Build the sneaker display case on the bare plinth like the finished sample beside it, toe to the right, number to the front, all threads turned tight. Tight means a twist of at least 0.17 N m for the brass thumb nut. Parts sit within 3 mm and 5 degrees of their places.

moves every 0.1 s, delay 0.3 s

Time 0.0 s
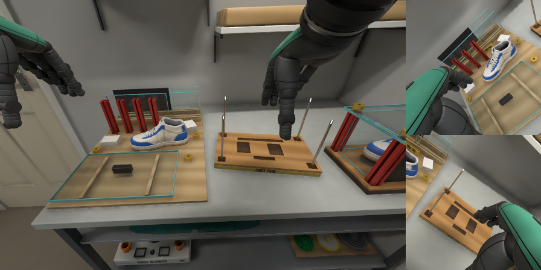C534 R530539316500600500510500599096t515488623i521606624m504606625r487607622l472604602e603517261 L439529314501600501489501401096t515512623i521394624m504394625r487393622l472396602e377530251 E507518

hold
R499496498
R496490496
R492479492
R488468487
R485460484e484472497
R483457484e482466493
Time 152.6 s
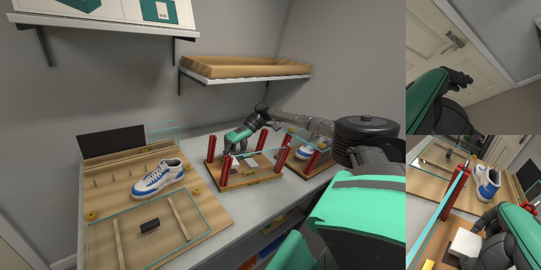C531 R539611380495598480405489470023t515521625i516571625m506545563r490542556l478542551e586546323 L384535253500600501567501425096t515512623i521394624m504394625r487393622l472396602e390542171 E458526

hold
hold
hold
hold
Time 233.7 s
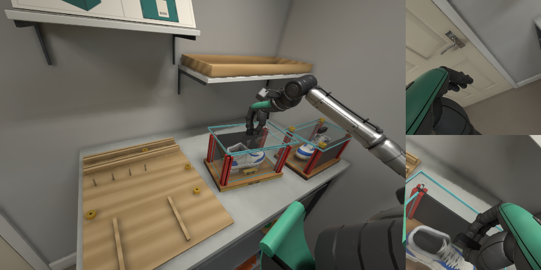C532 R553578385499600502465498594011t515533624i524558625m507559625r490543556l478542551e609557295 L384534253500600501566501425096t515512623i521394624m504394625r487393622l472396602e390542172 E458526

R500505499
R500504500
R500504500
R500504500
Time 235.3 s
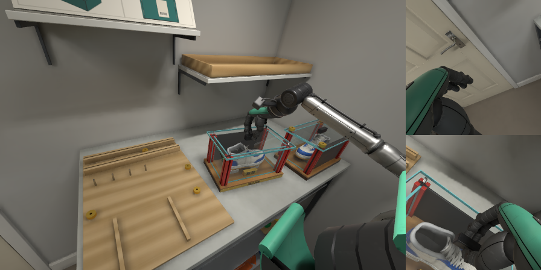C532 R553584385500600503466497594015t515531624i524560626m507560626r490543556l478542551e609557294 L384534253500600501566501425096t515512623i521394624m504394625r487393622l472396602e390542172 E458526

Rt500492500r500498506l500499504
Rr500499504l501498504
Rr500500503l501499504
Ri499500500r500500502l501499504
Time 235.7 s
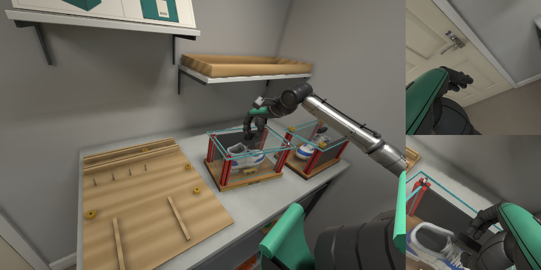C532 R553583385500600503466497594032t515523624i524570626m507570626r490541558l478540553e609557294 L384534253500600501566501425096t515512623i521394624m504394625r487393622l472396602e390542172 E458526

Rr500500502
Rr500500502
R500499500r500500502l500500501
Rr500500502
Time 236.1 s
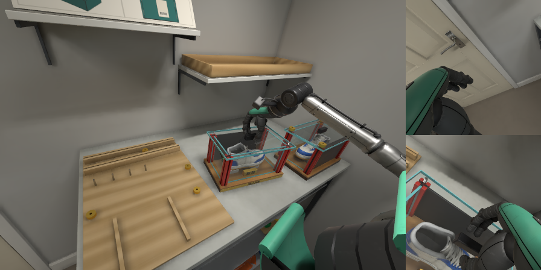C532 R553583385500600503466497594038t515521624i524573626m507573626r490540563l479539558e609557294 L384534253500600501566501425096t515512623i521394624m504394625r487393622l472396602e390542172 E458526

R500496500r500500502
R500490500
R497484499
R487482494
R473483489500499500500e494497512
R459486484500498499500
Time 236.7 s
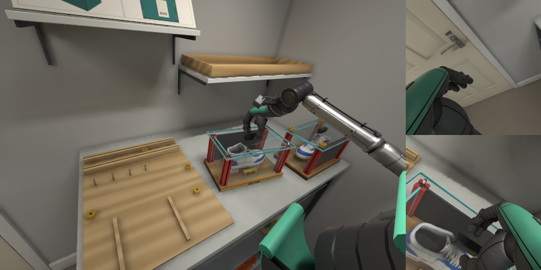C532 R553582385500600503466497594038t515521624i523573626m507573626r490540566l479539559e609557294 L384534253500600501566501425096t515512623i521394624m504394625r487393622l472396602e390542172 E458526

R449490482500496500500
R444496483499495500500
R443502486499494500500
R444509489499492500500
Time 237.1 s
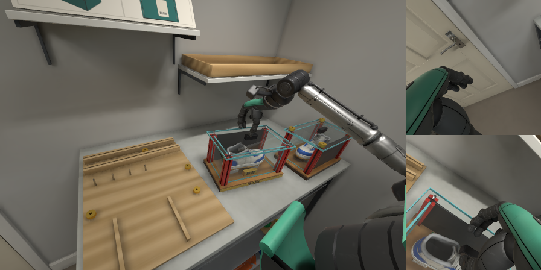C532 R544575381500600503465497594038t515521624i523573626m507573626r490540566l479539559e607555298 L384534253500600501566501425096t515512623i521394624m504394625r487393622l472396602e390542172 E458526

R446518493499489500500
R449526500499487501500
R454534506499485501500
R462542510499483500500
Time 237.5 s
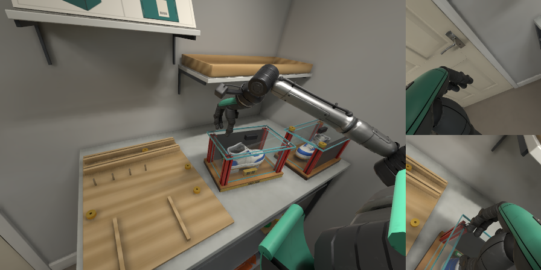C532 R522576375501600502457498590038t515521624i523573626m507573626r490540566l479539559e602548308 L385534253500600501566501425096t515512623i521394624m504394625r487393622l472396602e390542172 E458526

R470548511499483500500
R478551509500486501500
R486548506500490501500e487498512
R494538502
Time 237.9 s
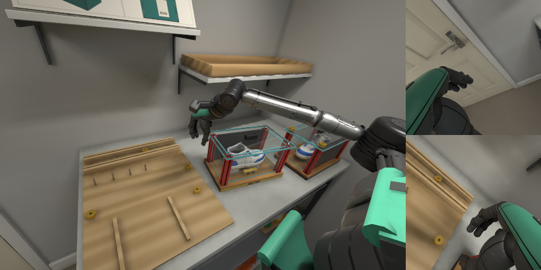C532 R503588376501600500440500580038t515521624i523573626m507573626r490540566l479539559e593543317 L385534253500600501566501425096t515512623i521394624m504394625r487393622l472396602e390542172 E458526

R498523501501498501500
R500512500
hold
R501500501500500500500
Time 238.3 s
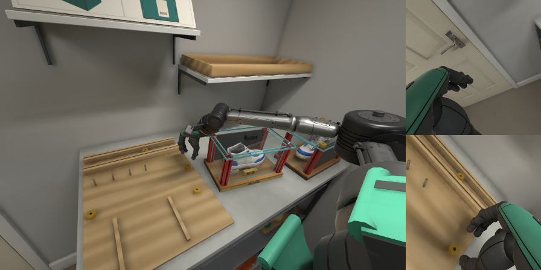C532 R496607379501600499429501570038t515521624i523573626m507573626r490540566l479539559e587543322 L384534253500600501566501425096t515512623i521394624m504394625r487393622l472396602e390542171 E458526

hold
hold
R500506499
R501513499
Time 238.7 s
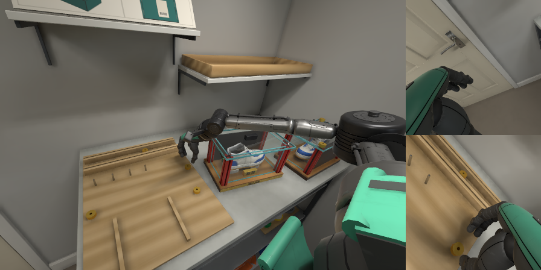C532 R496610379500600499428500570038t515521624i523573626m507573626r490540566l479539559e586543323 L384534253500600501566501425096t515512623i521394624m504394625r487393622l472396602e390542172 E458526

R501521499
R501524500
R500522500
R500515500
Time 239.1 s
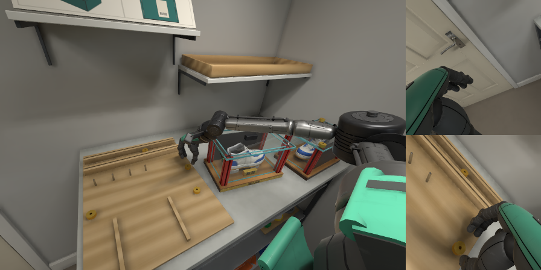C532 R496613379500600499428501570038t515521624i523573626m507573626r490540566l479539559e586544323 L384534253500600501566501425096t515512623i521394624m504394625r487393622l472396602e390542172 E458526

R500507500
hold
hold
hold
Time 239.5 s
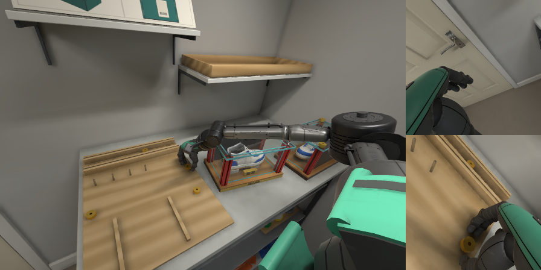C532 R496621379500600499428501570038t515521624i523573626m507573626r490540566l479539559e584545324 L384534253500600501566501425096t515512623i521394624m504394625r487393622l472396602e390542172 E458526

Rt500505500i500493500m500494500
hold
Rt500505500i500493499m500494499
Rt500504500i500493499m500494499
Rt500504500i500494500m500494500
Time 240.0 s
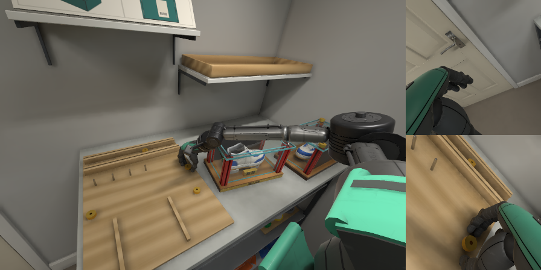C532 R496622379500600499428501570036t515521624i523572626m507572626r490540566l479539559e584545324 L384534253500600501566501425096t515512623i521394624m504394625r487393622l472396602e390542172 E458526

Rt500504500
Rt500505500m500495500
Rt500501499m500499499
Rt500505499i500496499m500497499r500500499
